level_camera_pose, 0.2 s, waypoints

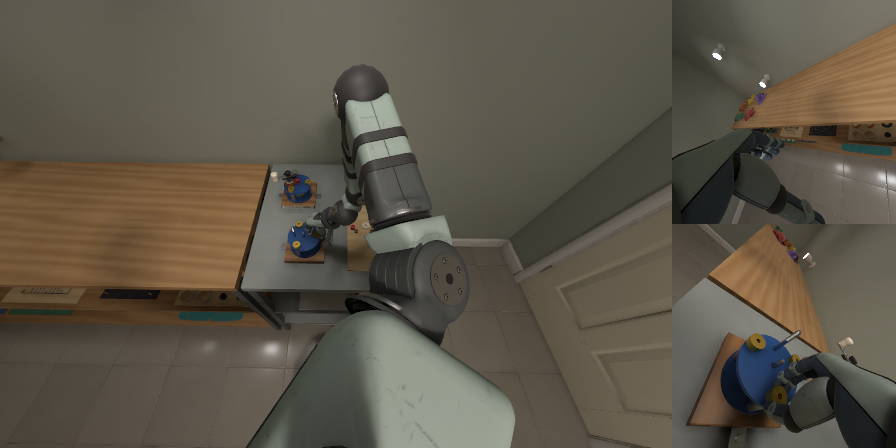R -64 645 404, 0 100 0, -84 0 55, 16, tips 13 25 104, 20 52 105, 6 54 105, -8 34 49. L -533 312 -29, 0 100 0, 81 0 -59, 81, tips 13 10 103, 18 -89 104, 3 -89 105, -11 -90 102. Base. Head -54 55. Camera 734, 0 82 57, 100 0 0
R484661351500600500416500555016t500500500i500500500m500500500r500500500 L367578243500600500581500441081t500500500i500500500m500500500r500500500 B500500500 E500500

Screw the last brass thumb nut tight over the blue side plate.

R484661351501600499436501577001t502521492i498490496m499488495r500501499 B500500499 E503499
